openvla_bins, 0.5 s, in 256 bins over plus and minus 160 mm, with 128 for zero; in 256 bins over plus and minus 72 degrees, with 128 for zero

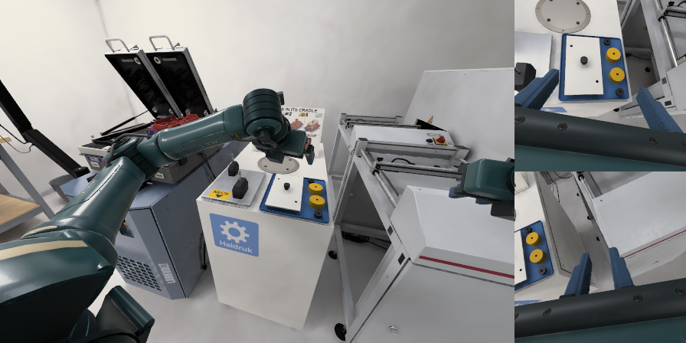R 394 44 317, 37 24 90, 87 24 -43, 26. L 85 -44 468, 36 24 90, 88 23 -42, 110. Base. Head 29 29. Camera 444, 0 -87 -49

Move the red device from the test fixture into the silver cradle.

128 128 128 128 128 128 61 128 128 128 128 128 128 255 130 145 129 128 128
